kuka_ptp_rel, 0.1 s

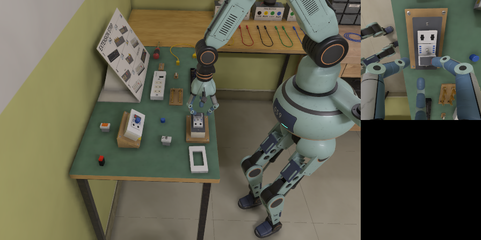R joints 12 26 119 5 27 36, 400 -86 880, 0 1 -100, 61 -79 -1, 48, tips 0 -32 146, 28 16 146, -27 16 146. Torso joints 284. Base. Camera 797 735 1628, -26 -70 -66, -94 34 2

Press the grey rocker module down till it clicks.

PTP_REL {A1 0.01, A2 -0.24, A3 0.82, A4 0.06, A5 -0.58, A6 -0.09}
GRIP(48.4)
